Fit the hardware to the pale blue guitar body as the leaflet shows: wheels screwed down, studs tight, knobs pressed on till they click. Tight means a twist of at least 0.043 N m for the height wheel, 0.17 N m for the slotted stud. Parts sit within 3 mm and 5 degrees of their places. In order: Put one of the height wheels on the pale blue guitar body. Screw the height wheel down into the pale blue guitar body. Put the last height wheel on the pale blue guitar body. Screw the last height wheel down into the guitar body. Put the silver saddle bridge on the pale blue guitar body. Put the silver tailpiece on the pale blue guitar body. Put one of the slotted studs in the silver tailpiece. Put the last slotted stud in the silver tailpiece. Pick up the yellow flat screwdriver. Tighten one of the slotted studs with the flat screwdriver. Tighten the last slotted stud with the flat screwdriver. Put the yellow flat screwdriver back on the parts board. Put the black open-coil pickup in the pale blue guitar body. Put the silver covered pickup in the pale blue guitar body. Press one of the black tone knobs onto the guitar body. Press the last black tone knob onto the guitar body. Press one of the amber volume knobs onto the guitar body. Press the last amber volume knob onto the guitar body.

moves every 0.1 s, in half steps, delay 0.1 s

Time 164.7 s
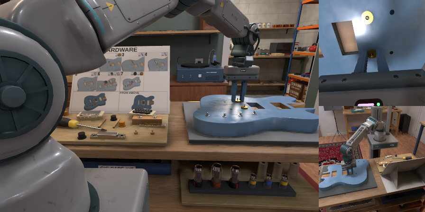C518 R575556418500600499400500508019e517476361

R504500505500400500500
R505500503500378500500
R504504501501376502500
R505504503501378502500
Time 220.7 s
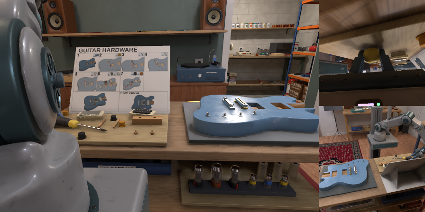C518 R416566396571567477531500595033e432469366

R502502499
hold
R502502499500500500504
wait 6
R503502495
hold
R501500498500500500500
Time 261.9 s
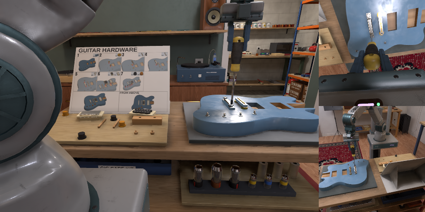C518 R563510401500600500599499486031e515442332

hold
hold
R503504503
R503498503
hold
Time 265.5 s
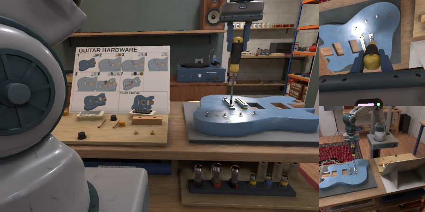C518 R562509398500600499401500512031e501441342

R507500504501396502500
R509500504500384500500
R509500504500382500500
R507500504500380500500
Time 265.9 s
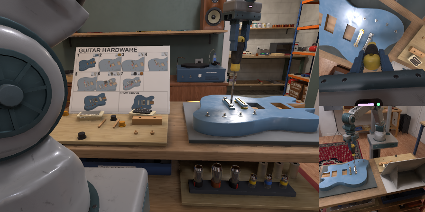C518 R562509399500600499418500442031e504440340

R507502504501380502500
R508502506501382502500
R506502507500382500500
R504502507500380500500e491480475
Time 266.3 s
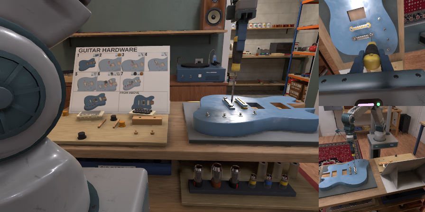C518 R563509399500600500491500400031e508441337

R502500508500380500500e493482475
R504502505501380502500
R500502506501380502500
R500502506500380500500
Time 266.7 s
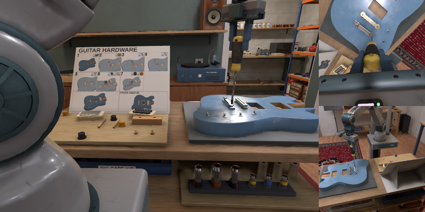C518 R563509400500600500571500430031e512441334

R499502504500390500500
R501504504498430501500
R503502503500472500500
R503502503
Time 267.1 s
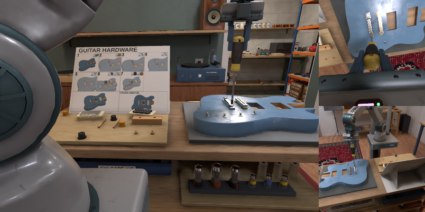C518 R563510401501600499599499486031e515442332

hold
hold
hold
R502502499
R502506499
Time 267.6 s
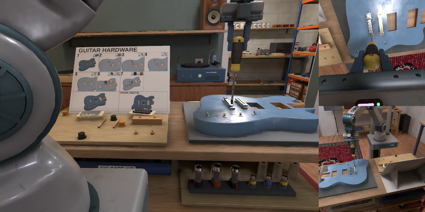C518 R563510401501600500599499487031e515442331

R502510501
hold
hold
R506504500498544501500
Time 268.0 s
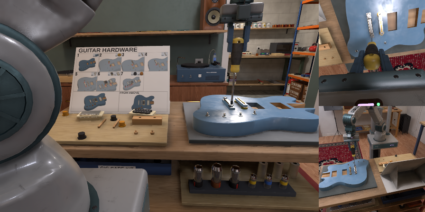C518 R562510401501600500599499487031e515441331

R508504500500590500500
R508504498500610500500
R505504496498612501500
R505504496498612501500
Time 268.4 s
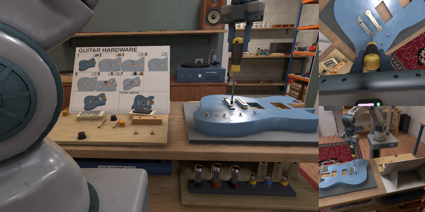C518 R563510400501600500573500432031e513441333

R503504497498610501500
R503504495498610501500
R501504496498612501500
R501504496498612501500e459478501
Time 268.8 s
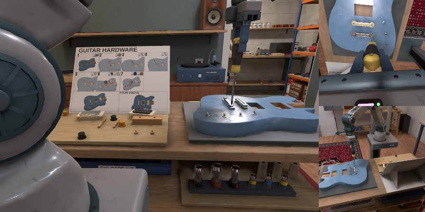C518 R563510399501600500501500400031e509441336

R499504498498610501500
R499504498499610502500
R499504498499612502500
R498504499499612502500
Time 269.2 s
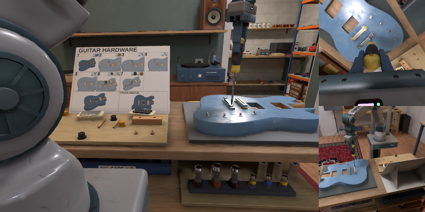C518 R563510398501600500428501430031e506440338

R496504499499612502500
R496504501499610502500
R497504503499602502500
R499500502499562502500
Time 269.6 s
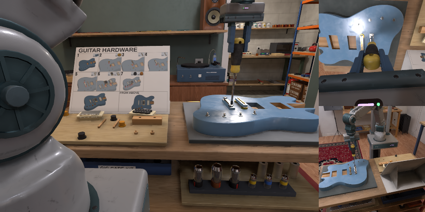C518 R562510398501600501400501494031e502440341

R501498502499516502500
R502494501499482502500
R504494501499460502500
R508496500499426502500
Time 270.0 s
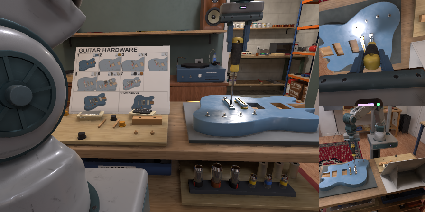C518 R561510398500600500401500512031e501441342

R511500501501398502500
R509500502500384500500
R507500504500382500500
R508502506501380502500
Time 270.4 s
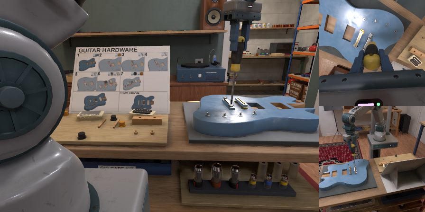C518 R562509398500600499418500442031e504441340

R508502506501380502500e495478474
R508502506500380500500e492478473
R506500507500380500500
R504502507500382500500
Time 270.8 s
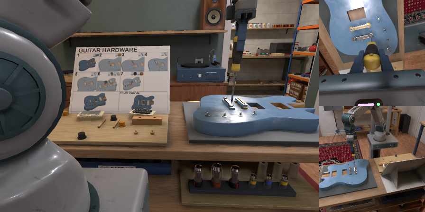C518 R563509399501600499492499400031e508441336

R504502507501382502500
R502502506501380502500
R500502506500380500500
R500502506500380500500
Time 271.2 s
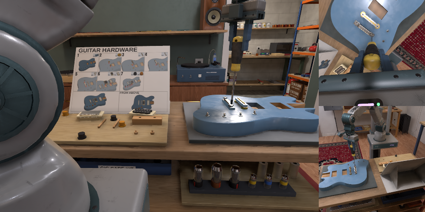C518 R563509400500600500571500430031e512441334

R499502504500388500500
R501502504500430500500
R502502501500474500500
hold
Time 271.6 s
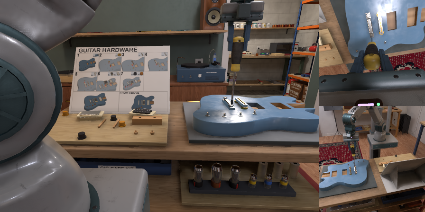C518 R562510401501600500599499486031e514441331

hold
R504506501
R502510501
hold
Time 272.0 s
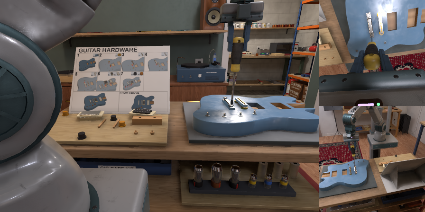C518 R562510401501600500599499486031e514441331

R505504503498498501500
R505504503
hold
R504504501500508500500
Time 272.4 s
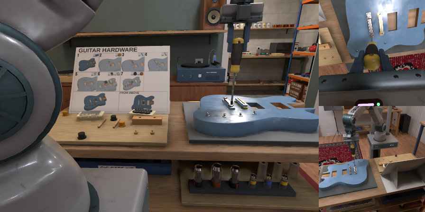C518 R562510401500600500599499487031e515442332

R504504499500546500500
R506504498500586500500
R506504498498606501500
R506504498498612501500
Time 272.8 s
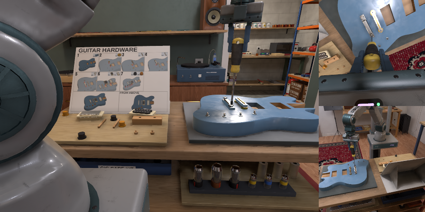C518 R563510400501600500585500448031e513441333

R505504496498612501500e461478503
R505504496498612501500
R503504495498610501500
R501504496498610501500
